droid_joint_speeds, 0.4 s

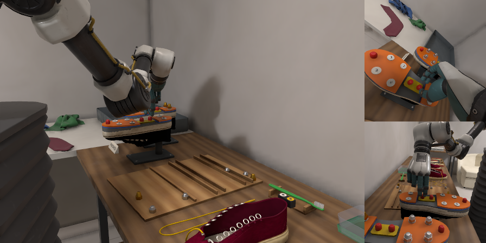R joints 38 22 74 35 -79 -26, 602 -359 183, 0 0 -100, 93 37 0, 20, tips 14 30 125, 24 65 125, 7 65 125, -10 40 66, -21 39 60. Torso joints 419. Base. Camera -530 -368 418, 97 -10 -24, -10 -99 -1

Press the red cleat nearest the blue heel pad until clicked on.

[-0.04, -0.01, -0.05, 0.00, 0.08, -0.03, 0.80, 0.000, 0.000, 0.000, 0.000, 0.000, 0.000, 0.000, 0.000, 0.000, 0.000, 0.000, 0.000, 0.000, 0.000, 0.000, 0.000, 0.000, 0.000, 0.000]
